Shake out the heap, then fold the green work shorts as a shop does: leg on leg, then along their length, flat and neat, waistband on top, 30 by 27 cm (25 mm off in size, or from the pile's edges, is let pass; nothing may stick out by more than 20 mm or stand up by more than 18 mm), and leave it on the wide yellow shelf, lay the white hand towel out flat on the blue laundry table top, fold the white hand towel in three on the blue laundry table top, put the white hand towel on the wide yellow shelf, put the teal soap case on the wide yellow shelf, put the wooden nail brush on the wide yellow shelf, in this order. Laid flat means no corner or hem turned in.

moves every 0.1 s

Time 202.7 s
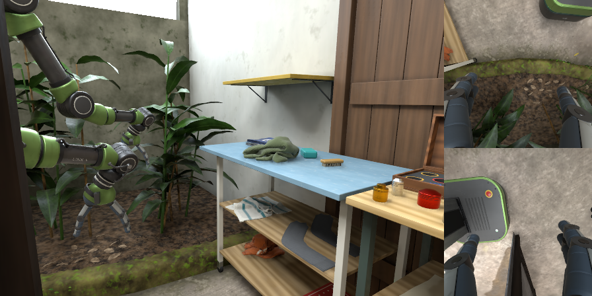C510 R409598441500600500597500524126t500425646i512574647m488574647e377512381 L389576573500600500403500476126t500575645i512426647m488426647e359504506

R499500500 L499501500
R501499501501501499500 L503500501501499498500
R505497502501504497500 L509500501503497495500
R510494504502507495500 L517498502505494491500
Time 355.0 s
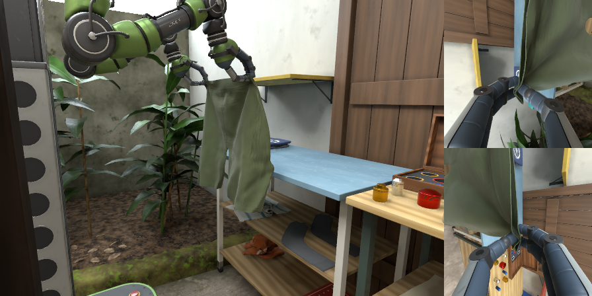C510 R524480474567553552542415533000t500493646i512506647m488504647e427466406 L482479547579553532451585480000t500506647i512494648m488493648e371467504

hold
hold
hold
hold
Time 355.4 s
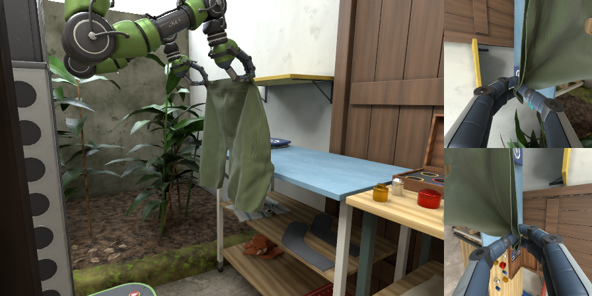C510 R524480474567553552542415533000t500493646i512506647m488504647e427466406 L482479547579553532451585480000t500506647i512494648m488493648e371467504

hold
hold
hold
hold
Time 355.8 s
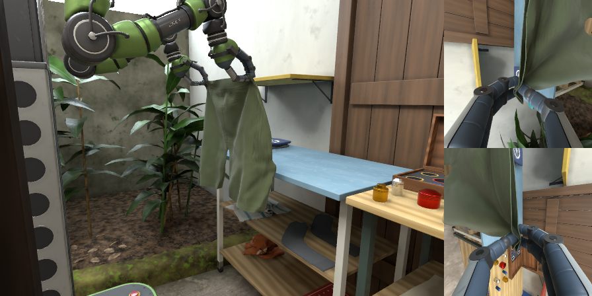C510 R524480474567553552542415533000t500493646i512506647m488504647e427466406 L482479547579553532451585480000t500506647i512494648m488493648e371467504

hold
hold
hold
hold
hold
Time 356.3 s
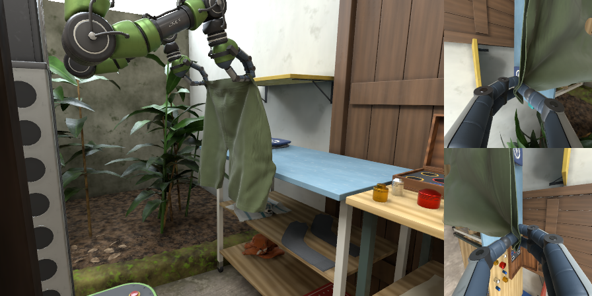C510 R524480474567553552542415533000t500493646i512506647m488504647e427466406 L482479547579553532451585480000t500506647i512494648m488493648e371467504

hold
hold
hold
hold
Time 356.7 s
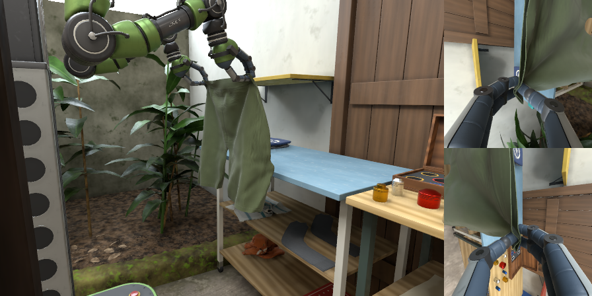C510 R524480474567553552542415533000t500493646i512506647m488504647e427466406 L482479547579553532451585480000t500506647i512494648m488493648e371467504

hold
hold
hold
hold
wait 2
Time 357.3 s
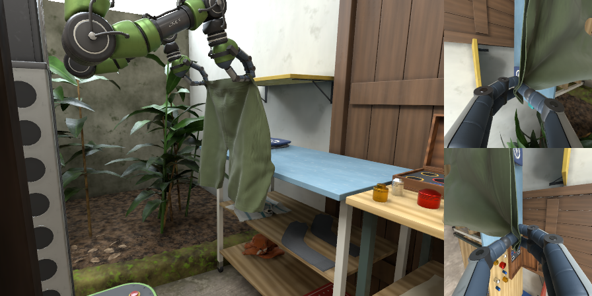C510 R524480474567553552542415533000t500493646i512506647m488504647e427466406 L482479547579553532451585480000t500506647i512494648m488493648e371467504

hold
hold
hold
hold
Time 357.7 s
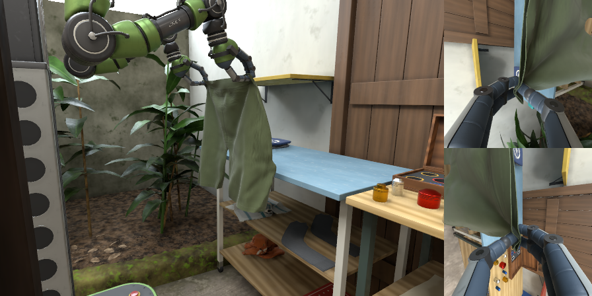C510 R524480474567553552542415533000t500493646i512506647m488504647e427466406 L482479547579553532451585480000t500506647i512494648m488493648e371467504

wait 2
R503497494 L503498495
R508495488501500499500 L507496489500500499500
R514493479 L514494480
R519492473502500498500 L518492474501500498500
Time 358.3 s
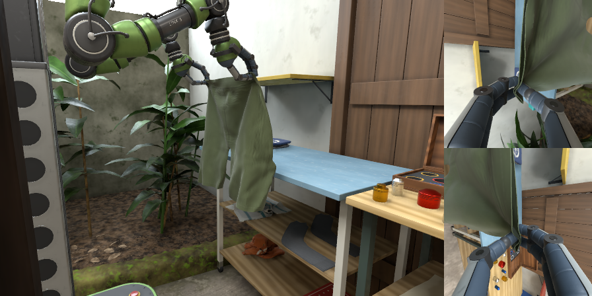C510 R526478471567553552541415532000t500493646i512506647m488504647e427467407 L484478544579552532452585480000t500506647i512494648m488493648e372467505

R521490470 L521491469
R521490470502500498500 L521490469501500498500
R518491474 L518491473
R514493480 L514493480
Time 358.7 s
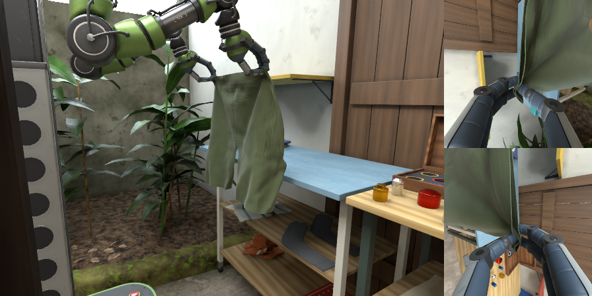C510 R534475461568550554540414531000t500493646i512506647m488504647e428467410 L492475534580551533453586481000t500506647i512494648m488493648e377467508

R508495488500500499500 L508496488500500499500
hold
R499499498
hold
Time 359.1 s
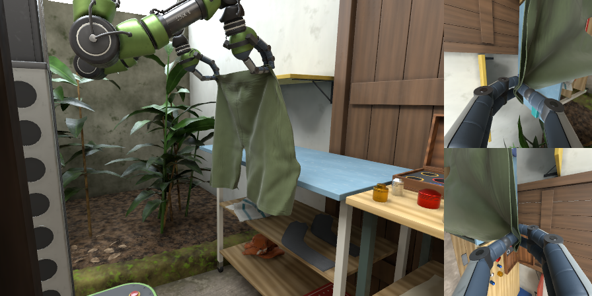C510 R536474458568550554539413531000t500493646i512506647m488504647e430467411 L494475531580550533454587481000t500506647i512494648m488493648e379467508

hold
hold
hold
hold
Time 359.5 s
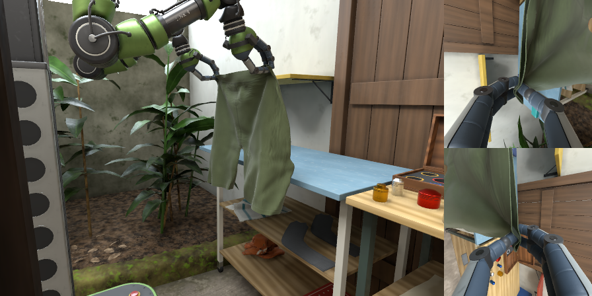C510 R536475458568550554539413531000t500493646i512506647m488504647e430467411 L494475531580550533454587481000t500506647i512494648m488493648e379467508

R499502499e501504500 L498502500e500504500
R499507499e501508500 L498507500e500508500
R498513499e501514500 L498513500e500514500
R499518500e501519500 L499517500e500519500
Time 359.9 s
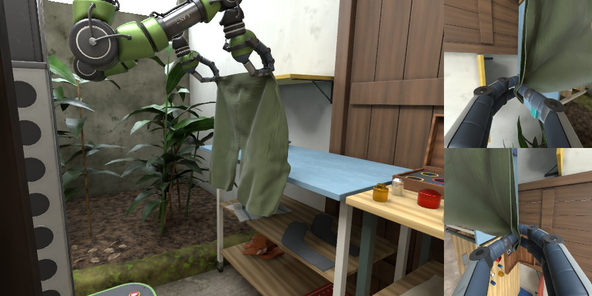C510 R536476458568550554539413531000t500493646i512506647m488504647e430469411 L494476531580550533454587481000t500506647i512494648m488493648e379470508

R499522500e500523500 L499522500e500523500
R499527500e500525500 L499527500e499525500
R499529499e498526500 L498530499e497526500
R498529499e499526500 L498529499e498526500
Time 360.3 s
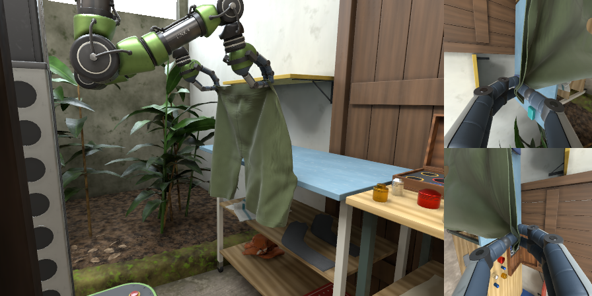C510 R536486458568550554539413531000t500493646i512506647m488504647e429478410 L494487531580550533454587481000t500506647i512494648m488493648e379478508

R499527499e499526500 L498527500e499526500
R499526499e500526500 L499526500e500526500
R499524499e501526500 L499524500e500526500
R499524500e501526500 L499524500e500526500
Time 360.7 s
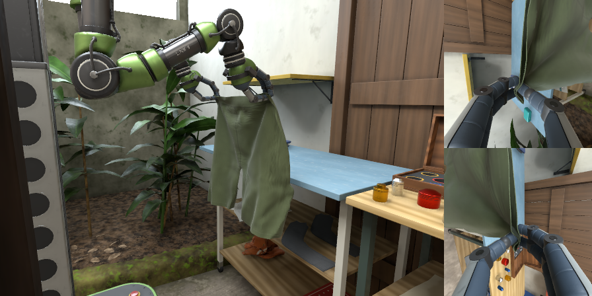C510 R536496458568550554539413531000t500493646i512506647m488504647e429487410 L494496531580550533454587481000t500506647i512494648m488493648e378487508

R499525500e501526500 L498525500e500526500
R499524500e501526500 L498524500e500526500
R499525499e500526500 L498525500e500526500
R499524499e501526500 L499524500e501526500
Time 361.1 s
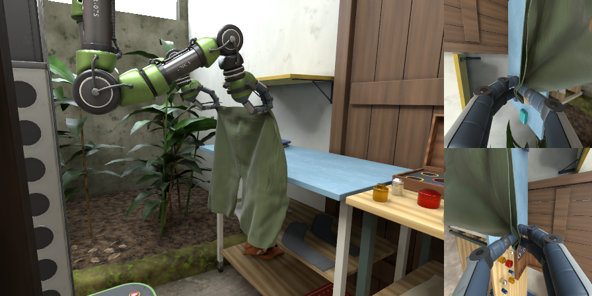C510 R536505458568550554539413531000t500493646i512506647m488504647e429496410 L494505531580550533454587481000t500506647i512494648m488493648e378496508

R499525499e500526500 L499525500e500526500
R499524499e501526500 L499524500e500526500
R499525499e500526500 L499525500e500526500
R499526499e500526500 L499526500e500526500
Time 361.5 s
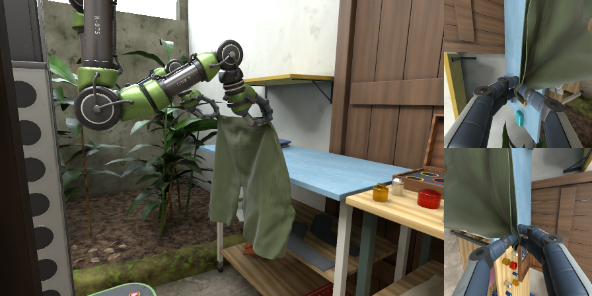C510 R536514458568550554539413531000t500493646i512506647m488504647e429505410 L494514531580550533454587481000t500506647i512494648m488493648e378505508

R499524500e501526500 L498525500e500526500
R499524500e501526500 L498524500e500526500
R499524500e501526500 L498524500e500526500
R499524499e501526500 L499524500e500526500
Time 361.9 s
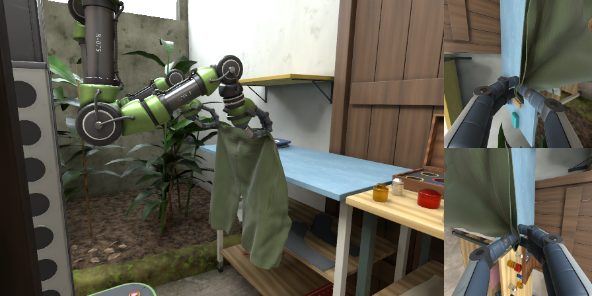C510 R536524458568550554539413531000t500493646i512506647m488504647e429514410 L494524531580550533454587481000t500506647i512494648m488493648e378515508

R499525499e500526500 L499525500e500526500
R499525499e500526500 L499525500e500526500
R499525499e500526500 L499525500e500526500
R499524499e501526500 L499524500e500526500
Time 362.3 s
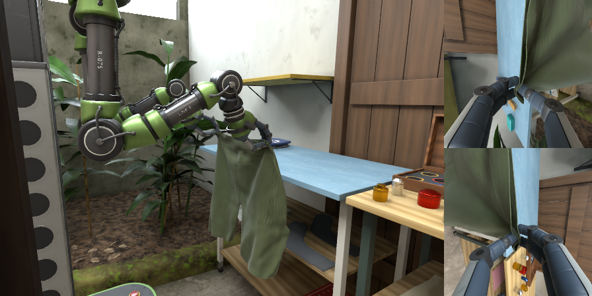C510 R536533458568550554539413531000t500493646i512506647m488504647e429523410 L494533531580550533454587481000t500506647i512494648m488493648e378524508

R499525499e501526500 L499525500e500526500
R499524500e501526500 L499524500e500526500
R499521500e502526501 L499521500e501526500
R499516500e503524501 L498516500e503524500
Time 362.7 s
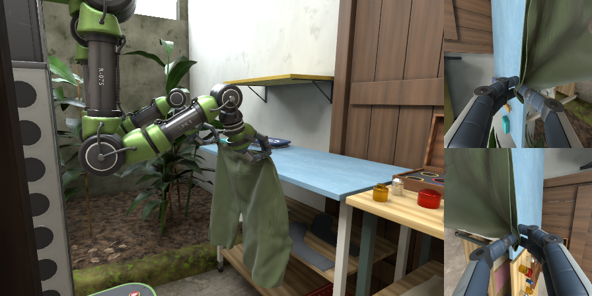C510 R536542458568550554539413531000t500493646i512506647m488504647e429533410 L494542531580550533454587481000t500506647i512494648m488493648e379533508

R499511499e503517501 L499511500e502517500
hold
hold
hold
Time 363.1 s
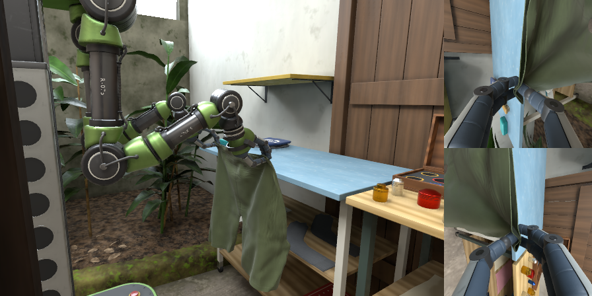C510 R536544458568550554539413531000t500493646i512506647m488504647e430537411 L494544531580550533454587481000t500506647i512494648m488493648e379537508

hold
hold
B501500500
B510497500
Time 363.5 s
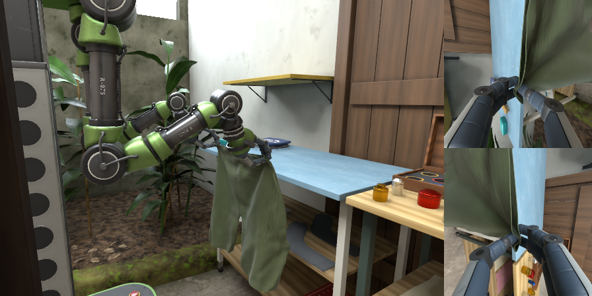C510 R536544458568550554539413531000t500493646i512506647m488504647e430537411 L494544531580550533454587481000t500506647i512494648m488493648e379537508

B524493500
L501501500 B538489500
B546488500
B548487499
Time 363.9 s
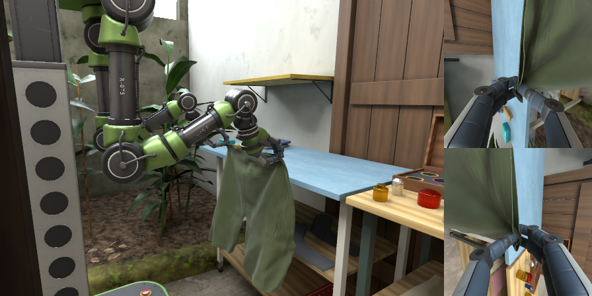C510 R550544461568550554539413531000t500493646i512506647m488504647e444537414 L508544534580550533454587481000t500506647i512494648m488493648e393537512

B542488499
B530492500
B514496500
B506499500
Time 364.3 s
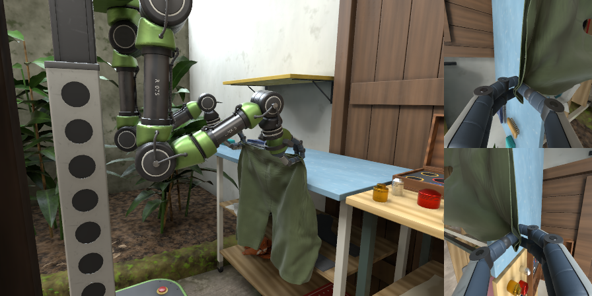C510 R565545465568550554540414531000t500493646i512506647m488504647e457537418 L523545538580550533453586481000t500506647i512494648m488493648e407537516

B511501500
B523501500
B535500500
B545499500
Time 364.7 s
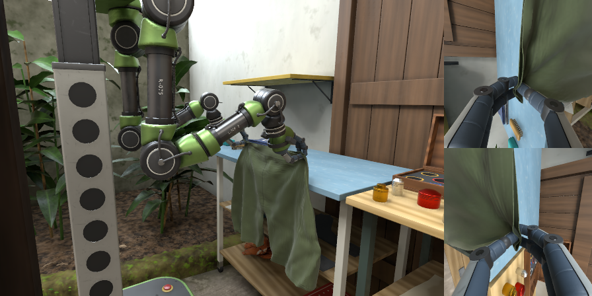C510 R570544469568549554539413530000t500493646i512506647m488504647e465537422 L528544542581549533454587481000t500506647i512494648m488493648e414537520

B553500500
B557500500
B559500500
B560500500
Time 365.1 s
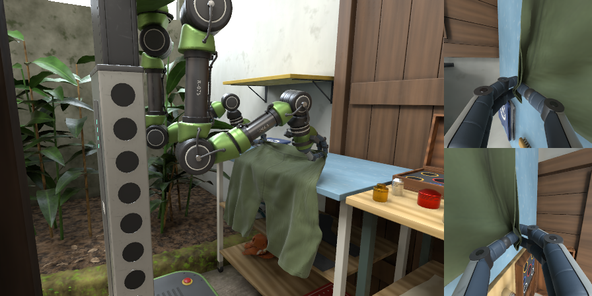C510 R592544481568550554539413531000t500493646i512506647m488504647e486537434 L550544554580550533454587481000t500506647i512494648m488493648e435537532

B559500500
B555500500
B549500500
B542500500
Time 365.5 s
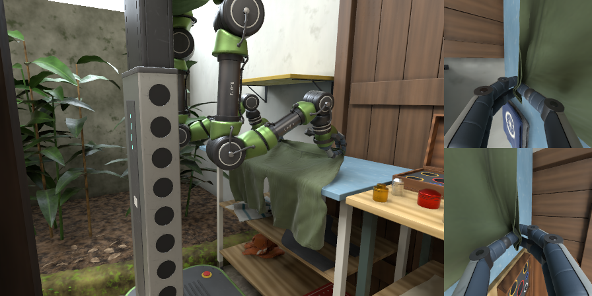C510 R611545492568550553540413531000t500493646i512506647m488504647e506537446 L569545565580550532454586481000t500506647i512494648m488493648e456537544

B533500500
B522500500
B511500500
hold
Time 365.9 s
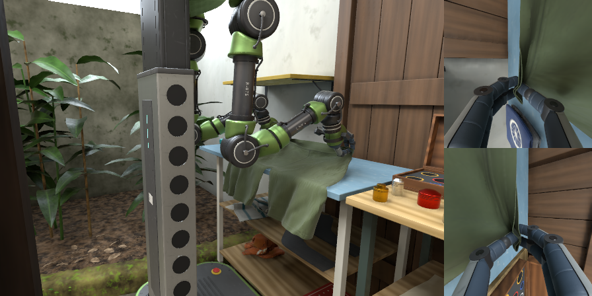C510 R622545499568550553540413531000t500493646i512506647m488504647e515537451 L580545572580550532454586481000t500506647i512494648m488493648e464537549

hold
hold
hold
hold
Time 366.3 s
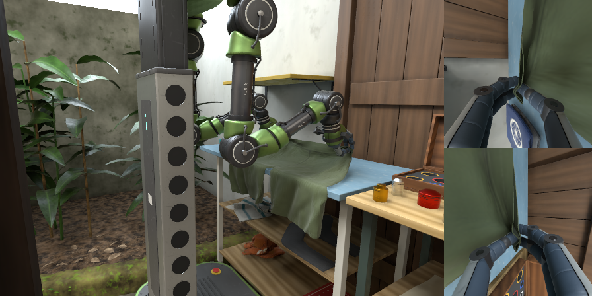C510 R621544498568550554539413531000t500493646i512506647m488504647e515537451 L579544571580550533454587481000t500506647i512494648m488493648e465537549

hold
hold
hold
hold
